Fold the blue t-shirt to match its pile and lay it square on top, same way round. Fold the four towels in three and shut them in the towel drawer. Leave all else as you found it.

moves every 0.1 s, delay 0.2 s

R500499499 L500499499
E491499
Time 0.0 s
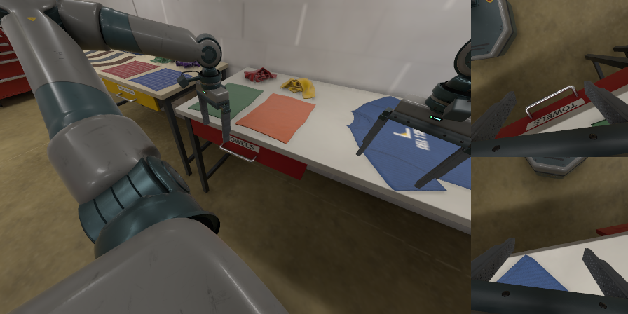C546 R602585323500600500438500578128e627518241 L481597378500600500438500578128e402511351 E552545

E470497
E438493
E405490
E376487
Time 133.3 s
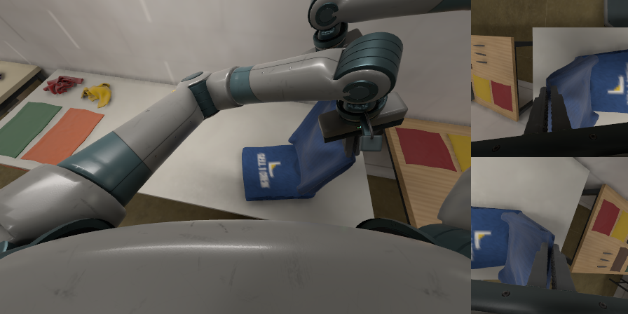C562 R579597358547588502588453502008e620516321 L579597305547588501412547497006e477576332 E500562

B496473501
B497478501
B497482501
B498487500
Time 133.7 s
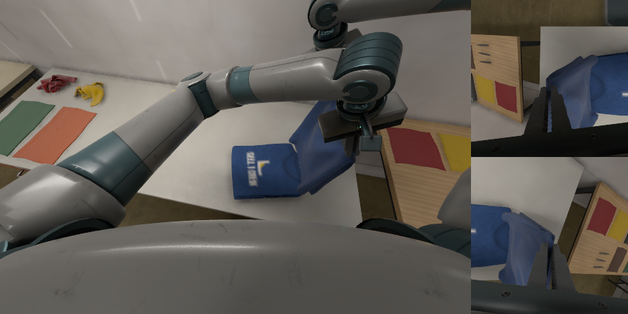C562 R579597358547588501588453502008e619516321 L579597305547588501412547497006e475576332 E500562

B499493500
hold
hold
hold
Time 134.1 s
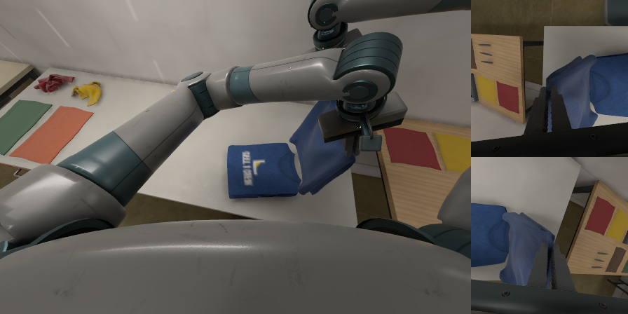C562 R578597358547588501588453502008e620516321 L579597305547588501412547497006e476576332 E500562

hold
hold
hold
hold
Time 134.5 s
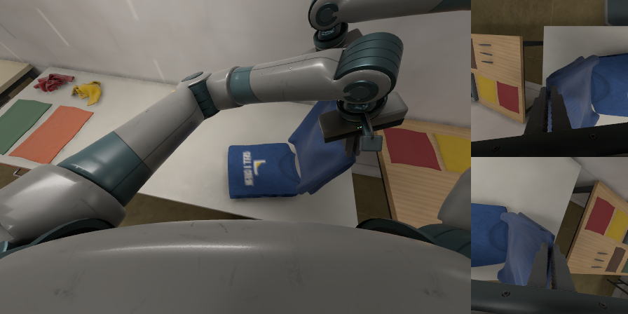C562 R579597358547588501588453502008e621516321 L579597304548588501412548497006e478576332 E500562

hold
hold
hold
hold
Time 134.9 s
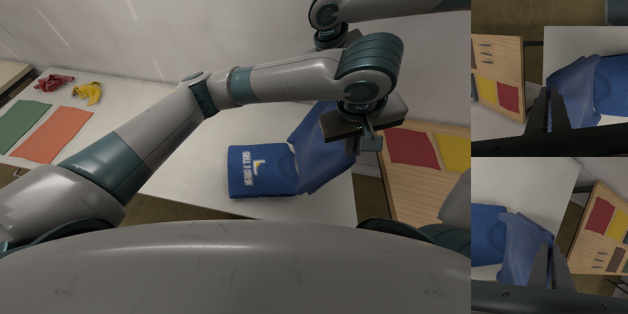C562 R579597358547588501588453502008e621516321 L579597304547588501412547497006e477576332 E500562

hold
hold
hold
hold
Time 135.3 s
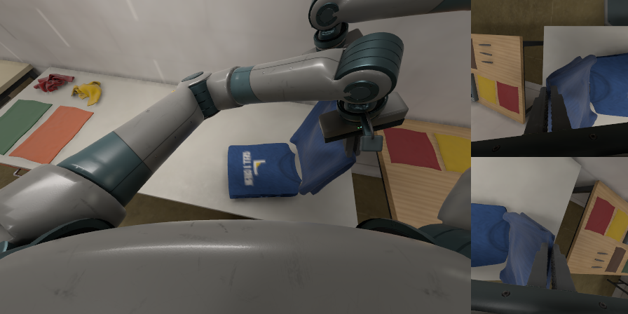C562 R579597358547588501588453502008e621516321 L579597304547588501412547497006e478576332 E500562

hold
hold
hold
hold
